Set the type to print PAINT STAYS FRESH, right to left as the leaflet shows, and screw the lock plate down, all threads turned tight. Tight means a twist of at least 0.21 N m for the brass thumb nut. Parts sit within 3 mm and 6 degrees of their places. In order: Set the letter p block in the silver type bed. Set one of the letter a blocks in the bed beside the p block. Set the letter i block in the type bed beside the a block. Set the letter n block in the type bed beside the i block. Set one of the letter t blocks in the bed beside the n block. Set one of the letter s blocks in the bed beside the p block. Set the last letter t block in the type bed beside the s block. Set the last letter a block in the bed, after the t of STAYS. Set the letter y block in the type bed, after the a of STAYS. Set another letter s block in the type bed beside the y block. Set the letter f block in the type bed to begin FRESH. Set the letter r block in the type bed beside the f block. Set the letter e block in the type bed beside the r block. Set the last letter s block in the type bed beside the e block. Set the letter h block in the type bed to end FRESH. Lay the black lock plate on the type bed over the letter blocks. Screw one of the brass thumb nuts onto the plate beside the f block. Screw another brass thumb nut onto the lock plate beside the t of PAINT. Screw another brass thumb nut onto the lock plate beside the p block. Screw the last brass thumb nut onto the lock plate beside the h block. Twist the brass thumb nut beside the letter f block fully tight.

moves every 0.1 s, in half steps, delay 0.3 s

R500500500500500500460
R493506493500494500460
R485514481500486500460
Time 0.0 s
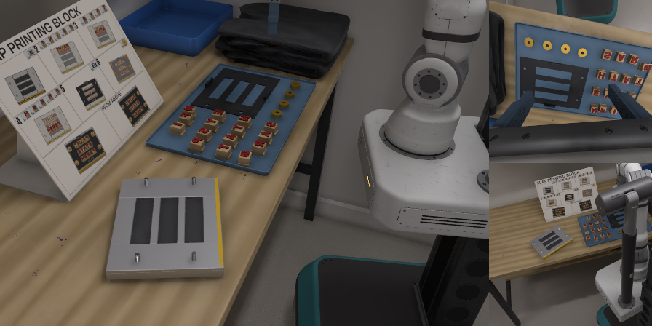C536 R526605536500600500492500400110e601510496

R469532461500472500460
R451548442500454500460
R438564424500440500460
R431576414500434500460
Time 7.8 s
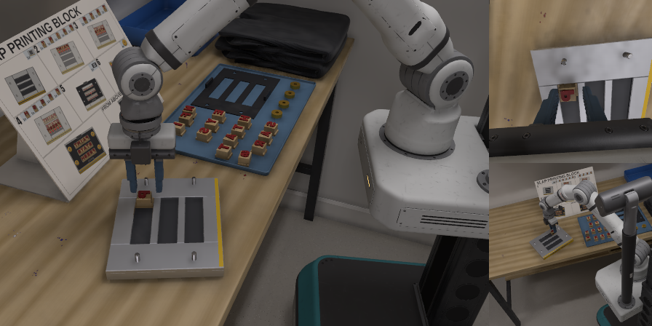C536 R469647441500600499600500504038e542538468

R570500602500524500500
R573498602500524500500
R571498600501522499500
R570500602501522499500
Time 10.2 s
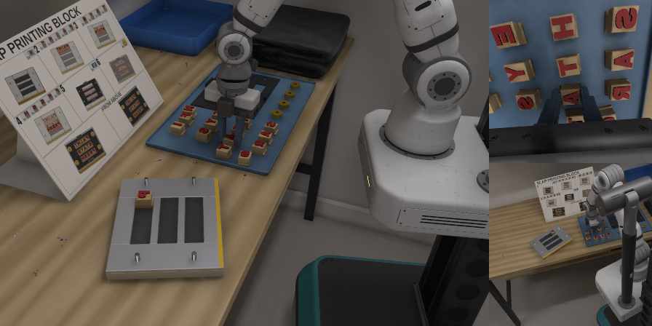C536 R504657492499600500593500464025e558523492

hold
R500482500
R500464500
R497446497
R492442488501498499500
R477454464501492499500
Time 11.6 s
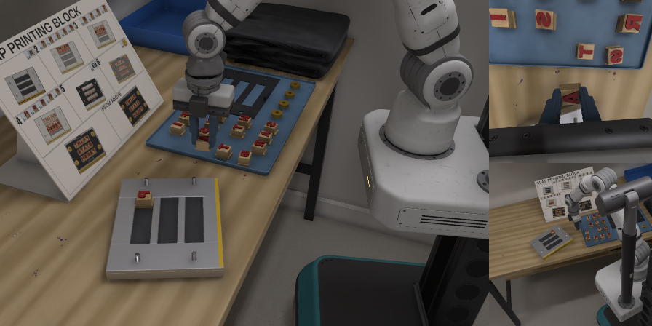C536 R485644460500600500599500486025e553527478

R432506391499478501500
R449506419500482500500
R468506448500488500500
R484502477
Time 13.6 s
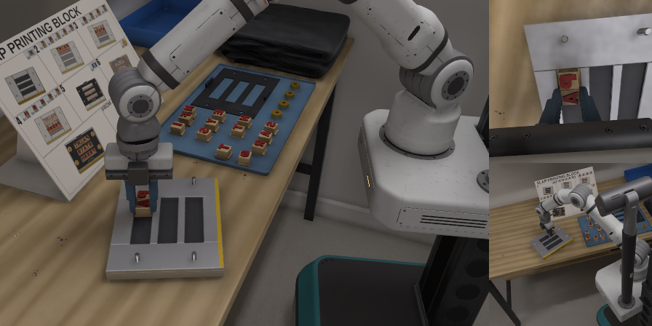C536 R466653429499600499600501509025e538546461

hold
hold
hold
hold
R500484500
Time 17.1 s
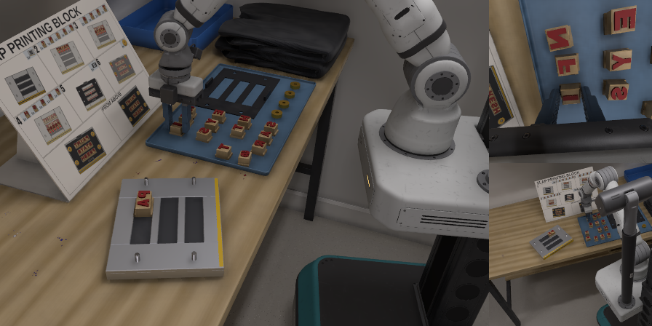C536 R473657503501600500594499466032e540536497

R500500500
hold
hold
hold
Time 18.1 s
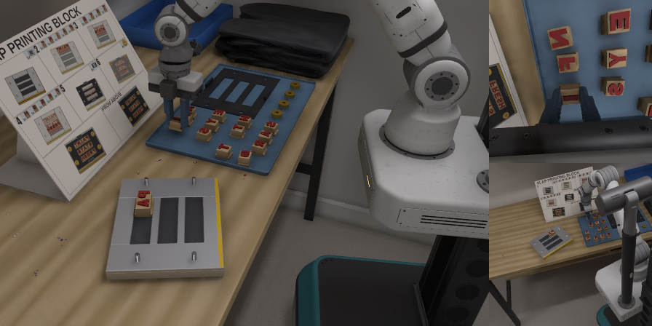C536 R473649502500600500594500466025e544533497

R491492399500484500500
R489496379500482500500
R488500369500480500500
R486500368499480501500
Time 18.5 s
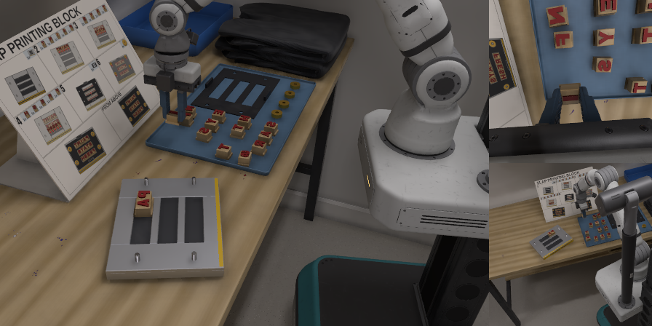C536 R472645486500600500597500474025e546531491

R486502368499480501500
R488500369499480501500
R488500367500478500500
R488500369499480499500
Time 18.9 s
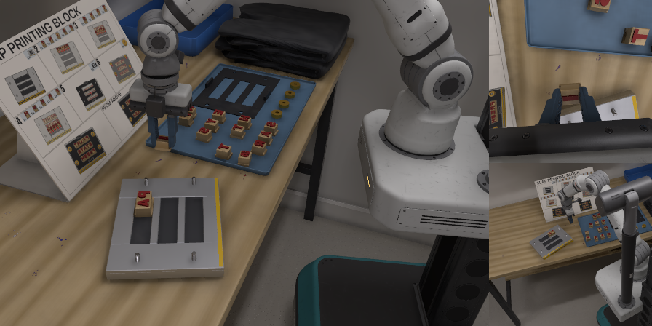C536 R469645459500600500599500488025e544534478

R488502375499480499500
R489504385499482501500
R493504413499486501500
R495504445499492501500
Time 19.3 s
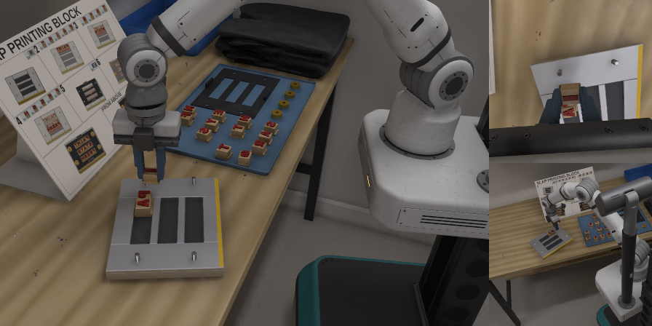C536 R467645432501600501600499503025e541540465

R497502476
R499502493
hold
hold
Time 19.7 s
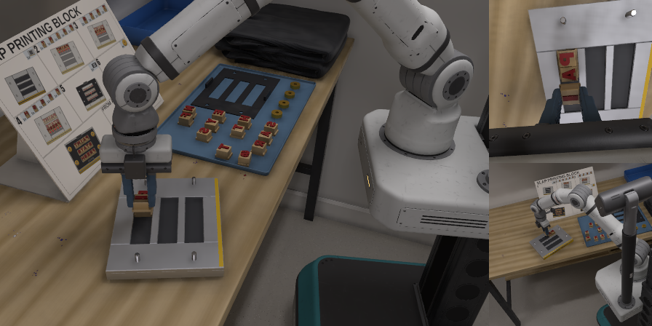C536 R466646422500600500600500508025e540544458

hold
hold
R500506500
R500516500
R501524501
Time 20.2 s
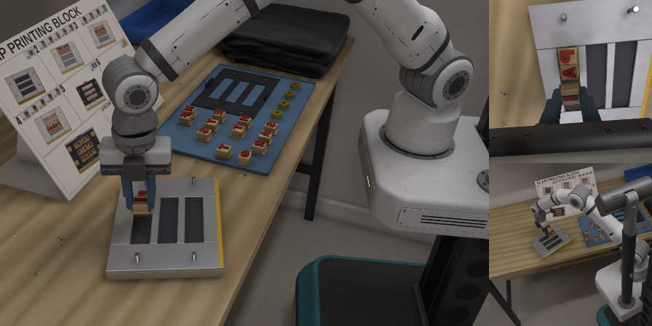C536 R466646422500600500600500508025e540544458

R501526501
R500522503
R500520503
R500514503
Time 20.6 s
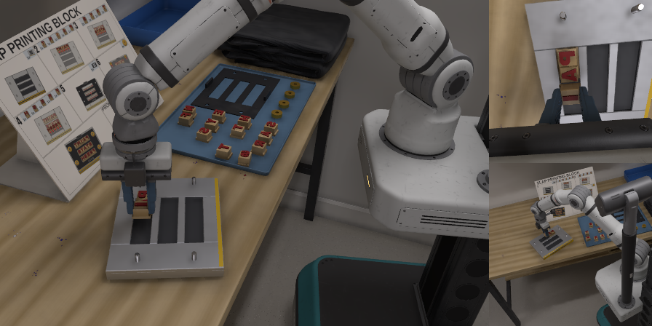C536 R466651422500600500600500508025e539546458

R501510501
R500506500
R500502500
hold
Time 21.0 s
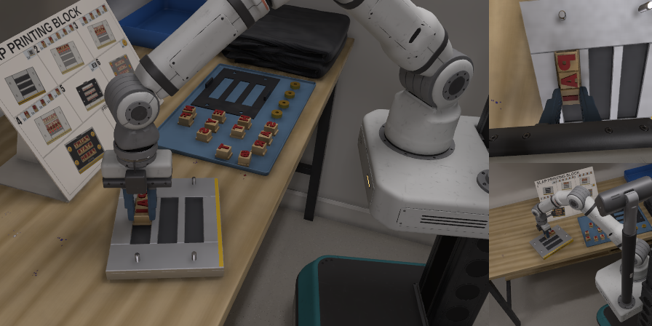C536 R466653423500600500600500508025e538547458

hold
R500500500500500500510
hold
hold
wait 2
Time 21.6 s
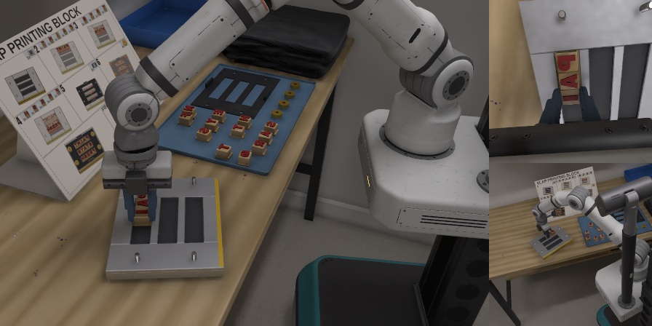C536 R466653423500600500600500508025e537547457

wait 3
R500486500
R500472503
R502466517500502500500
R506470536500504500503
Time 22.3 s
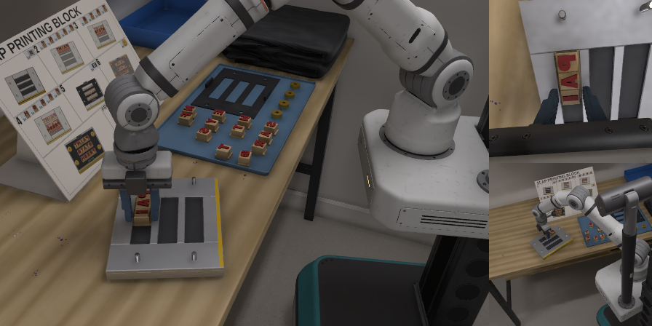C536 R466653423500600500600500508035e538547458

R509482568500506500500
R512492598500508500500
R515498619500510500500
R517498627500512500500
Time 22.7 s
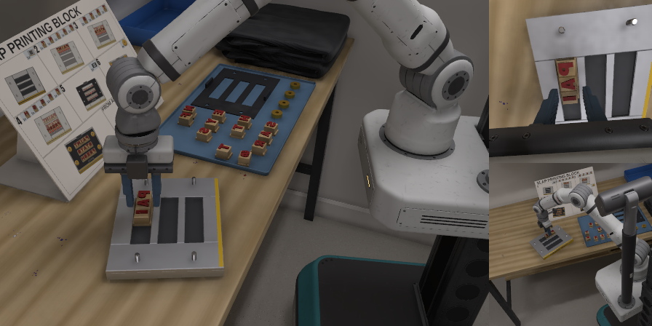C536 R467647433500600500600500505038e540542462

R518498628500512500500
R518500628501512499500
R518500628501512499500
R516500629501512499500
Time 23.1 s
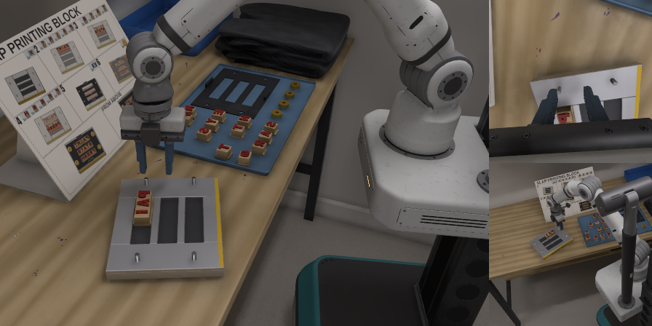C536 R470647456500600499600500498038e543535475

R516498629500512500500
R518498628500512500500
R518500628501512499500
R516500629503512500500
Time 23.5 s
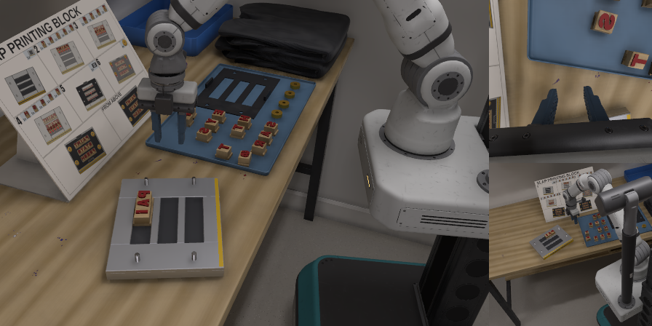C536 R473647482500600499599500489038e546532488

R517510624503512500500
R516518611500512500500
R511522582500508500500
R506520554
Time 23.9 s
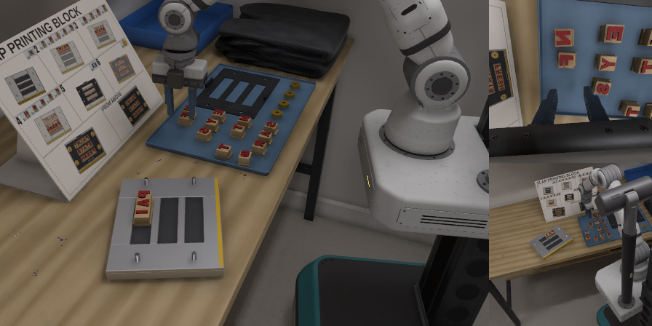C536 R477648511500600500598500480038e547530500

R503512524503502500500
R501506507
hold
hold
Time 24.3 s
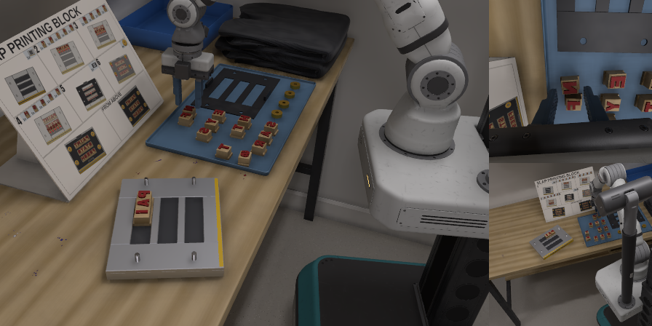C536 R478652521500600500597500477038e546532506

R500512500
R500524500500500500494
R501528499
R500520500
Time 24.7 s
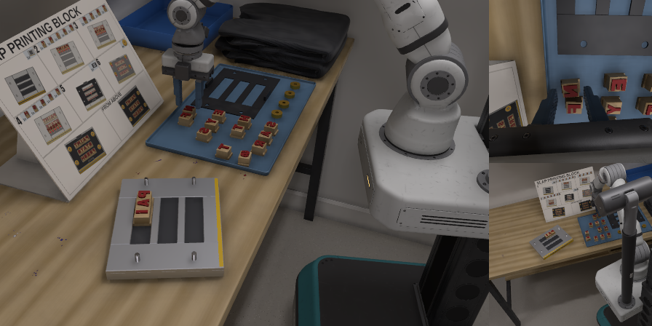C536 R478653521500600500597500477038e545533506

R501510499
R500504500
hold
R500500500500500500487
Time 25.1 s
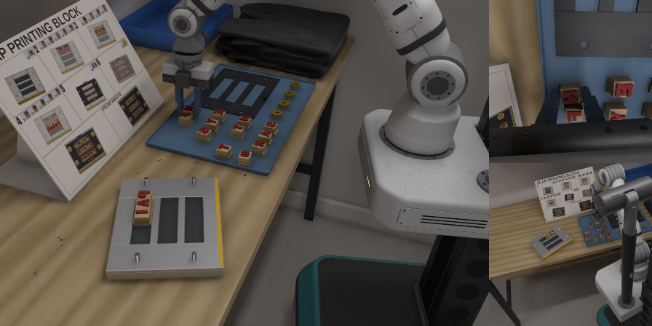C536 R478657521500600500597500477032e543535506

hold
hold
hold
hold
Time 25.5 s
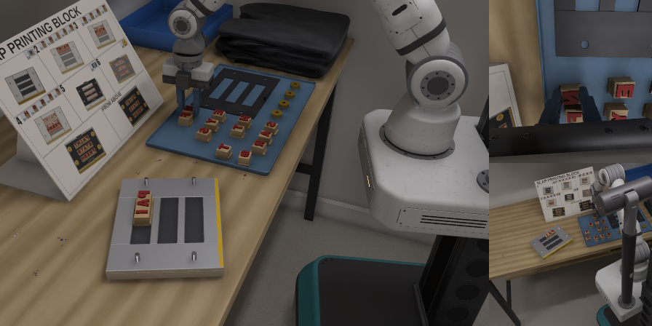C536 R478657521500600500597500477025e543535506

hold
R500482500
R500464500
R500446497
R499442487
R494454462500498500500
R491474432500494500500
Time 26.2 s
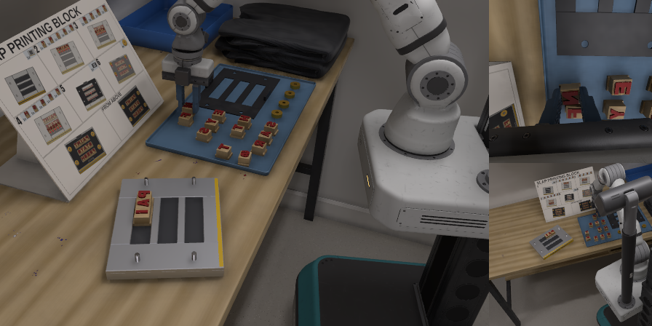C536 R478651521500600500597500477025e546532506

R488492402500490500500
R486498382499490499500
R485500372499488499500
R485500372499488501500
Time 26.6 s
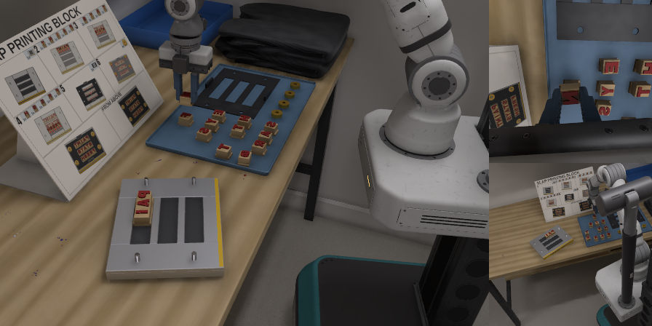C536 R477645511500600500598500479025e549529499

R486500371499488501500
R486500371499490501500
R485502372500488500500
R485500372500488500500
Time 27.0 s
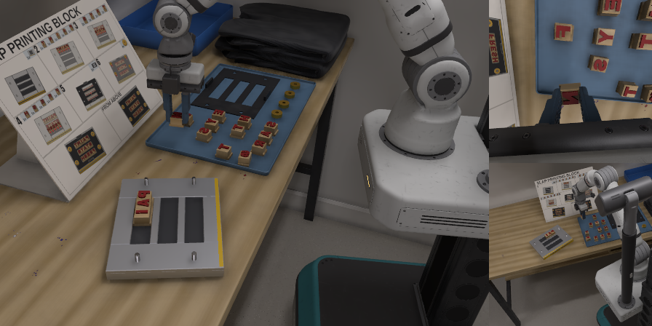C536 R474644482500600500599500488025e547530487

R485500372499488499500
R485500372497490500500
R485500372499490501500
R485500372499488501500
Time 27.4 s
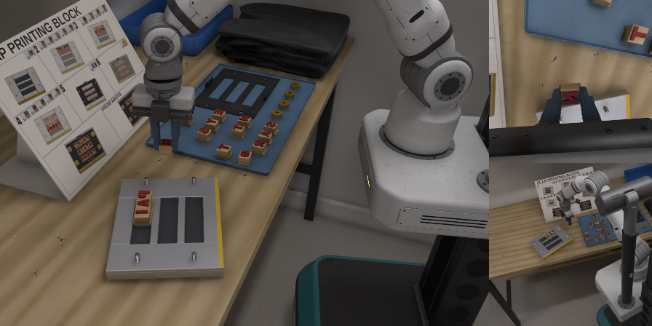C536 R471645455500600501600500497025e545534475

R485502378500488500500
R487506389500490500500
R490506416499492501500
R494504446
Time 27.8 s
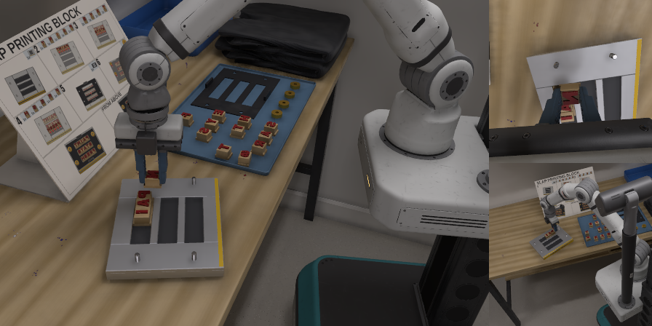C536 R468645429500600501600500505025e542541462

R495500477
R499500493
hold
hold
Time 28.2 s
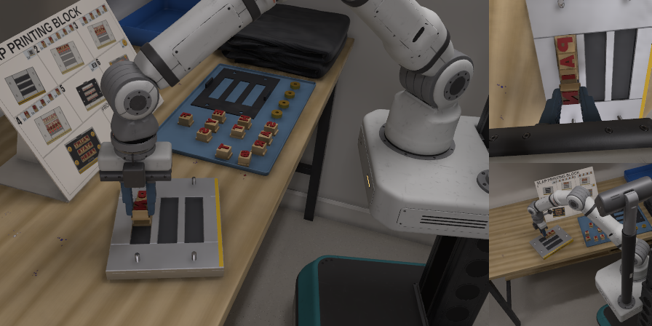C536 R467646416500600500600500508025e540546455

hold
R501508501
R501518501
R501526501
R501524501
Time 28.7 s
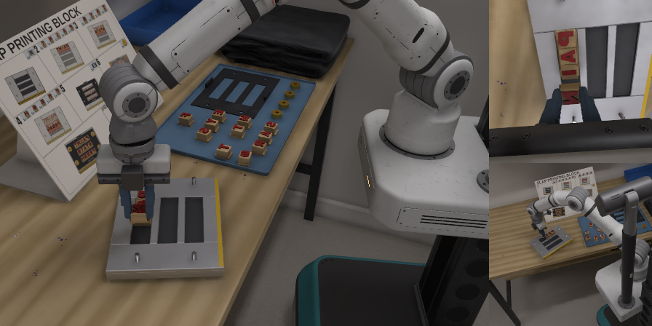C536 R467646416500600500600500508025e540546455

R501522501
R501518501
R499516501
R499510501
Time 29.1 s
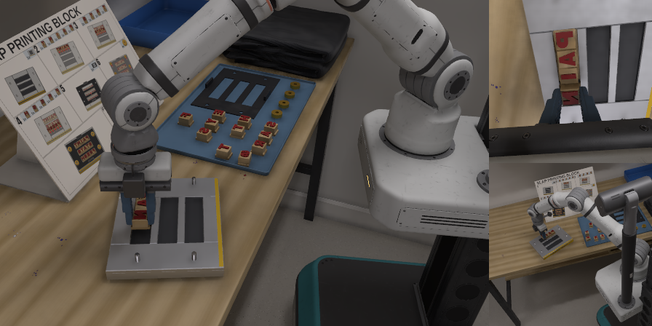C536 R467651417500600500600500508025e538548455

hold
hold
R501500501500500500510
hold
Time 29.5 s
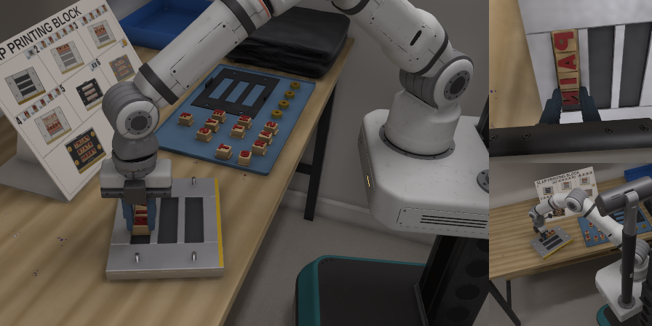C536 R467654417500600500600500508025e538549454

hold
R500500500
hold
hold
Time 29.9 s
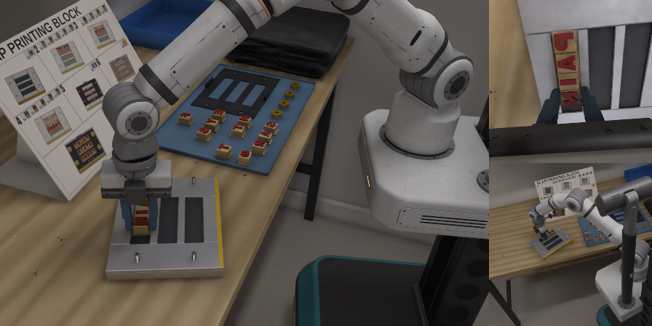C536 R467654417500600500600500508035e538549454

R500484500
R501470501
R508464514
R519472535500504500503
R534484569500508500500
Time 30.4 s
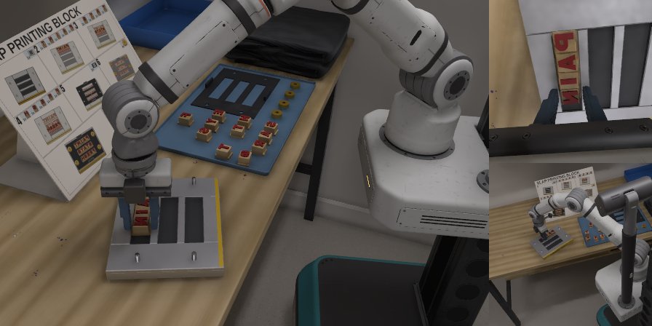C536 R467650417500600500600500508035e539548455

R549492599500512500500
R559496620500514500500
R562498625500516500500
R565500628501516499500
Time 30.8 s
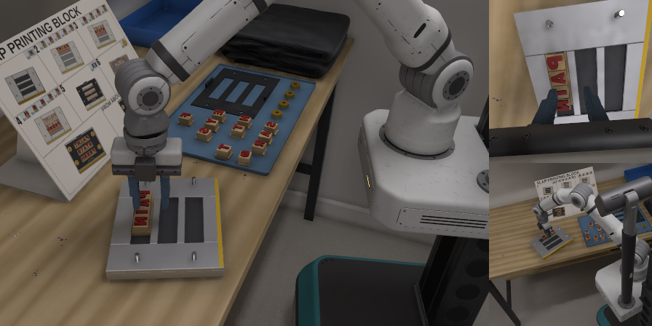C536 R475647433499600500600501502038e544539462

R563498630501516499500
R565498628501516499500
R565498628501516499500
R565500628501516499500
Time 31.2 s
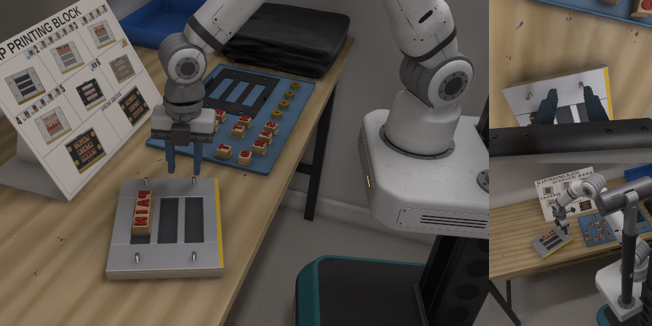C536 R487647460499600500600500490038e553528476

R562500628500516500500
R561508624500516500500
R557516614501514499500
R541524585501510499500
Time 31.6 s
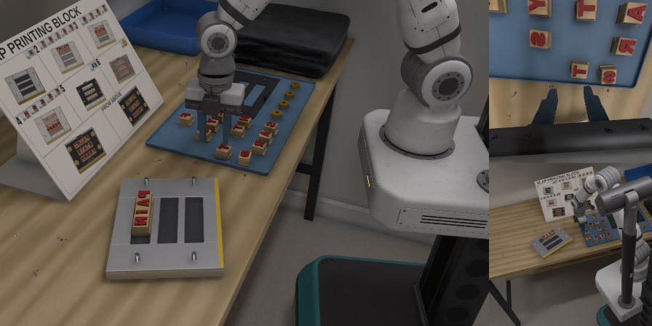C536 R499647483500600499598500480038e562521488

R525522556501506499500
R512514527
hold
hold
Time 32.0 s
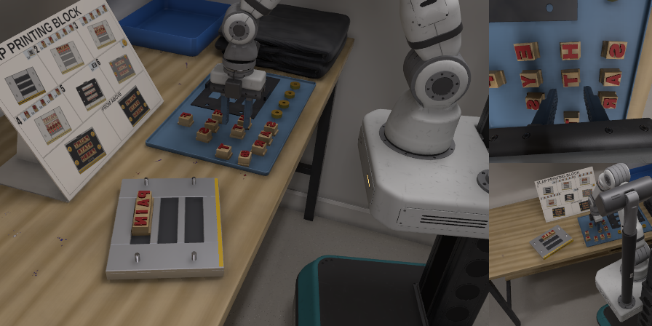C536 R508651501500600499596500473038e565520496

hold
R499514499
R499526499500500500494
R500528500
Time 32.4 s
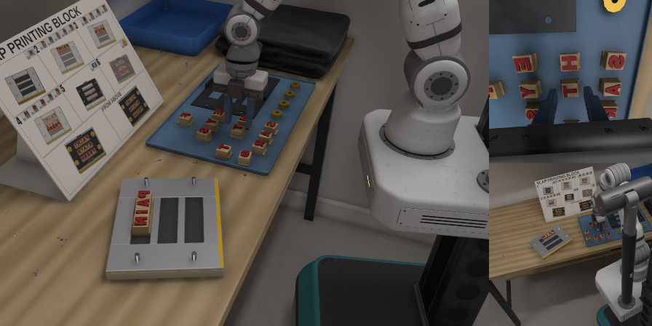C536 R508652502500600500596500472038e564520496

R500520500
R500512500
R500504500
hold
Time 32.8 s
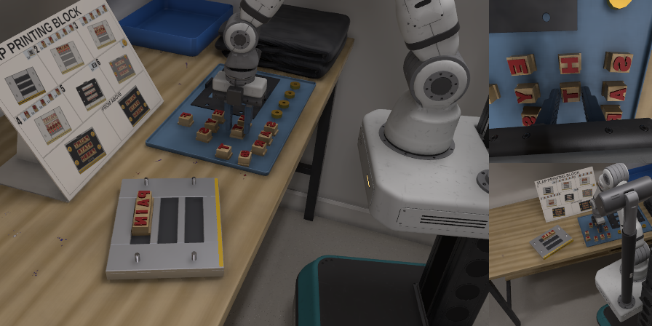C536 R508657502500600500596500472032e560522497

R501498501500500500487
R500500500
hold
hold
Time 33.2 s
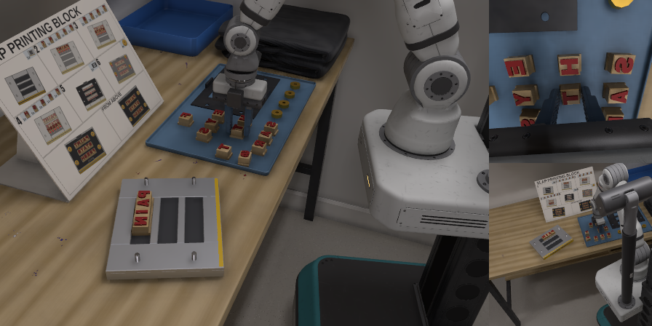C536 R508657502500600500596500472025e560522497

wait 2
R500484500
R500464500
R499446496
R493442487
R482456463500496500500
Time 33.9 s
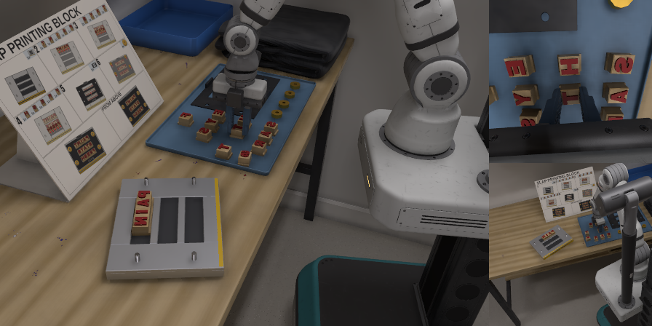C536 R508654502500600500596500472025e562521497

R468474434500492500500
R456490402500488500500
R445498382500486500500
R444502372500486500500
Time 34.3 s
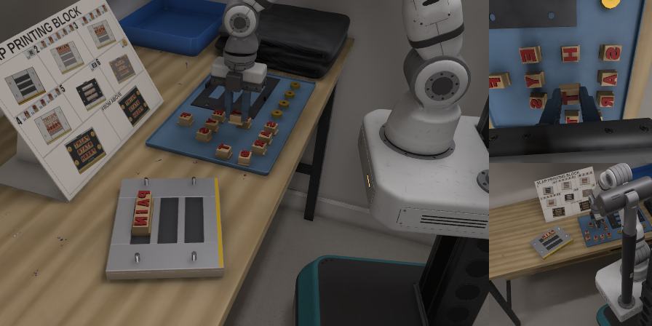C536 R506645497500600500597500474025e567518493

R443502371499486501500
R441500372497486500500
R440500370497484500500
R440502370499484501500
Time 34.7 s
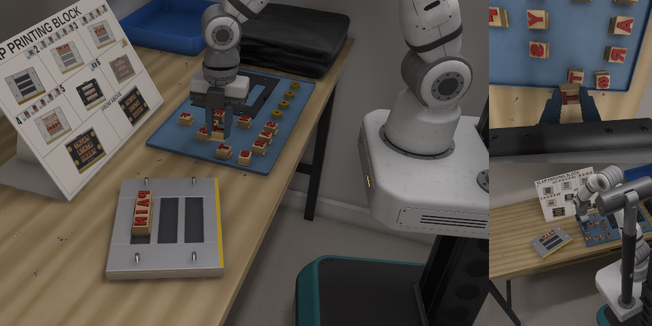C536 R495645473500600501599500483025e560523482

R441502372499486501500
R441502372499486501500
R441502372500484500500
R442504376500486500500
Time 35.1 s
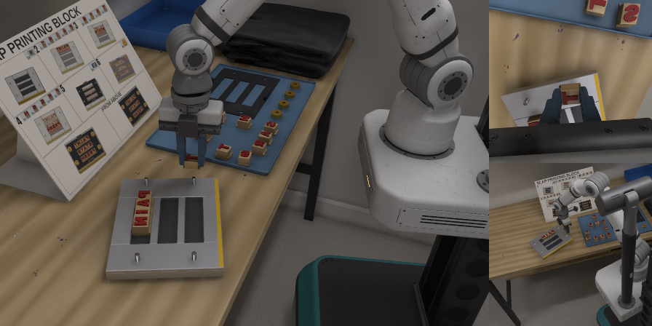C536 R482644443500600500600500495025e551531470

R448504388499488501500
R462506418499490501500
R475506447499492501500
R488504476
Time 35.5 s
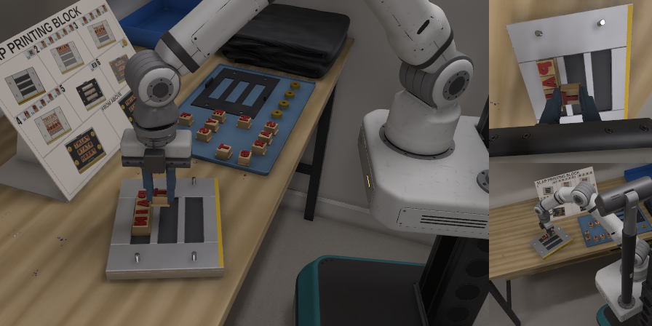C536 R470645418501600501600499505025e542543456

hold
hold
hold
hold
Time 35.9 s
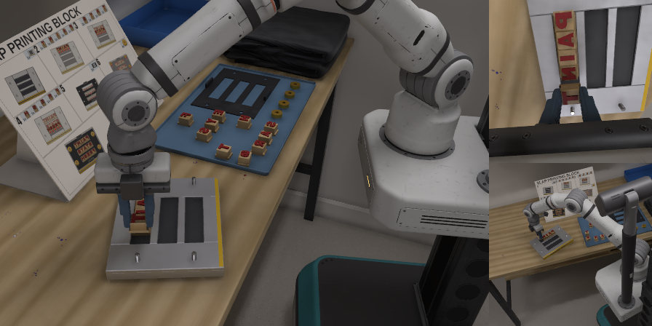C536 R467646410500600500600500509025e540548452

hold
R501506501
R500516503
R500524503
R500524503
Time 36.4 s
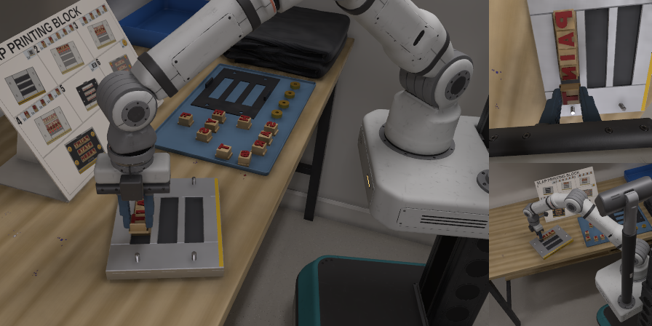C536 R467646411500600500600500509025e540548452

R501522501
R500518500
R500514500
R500510500
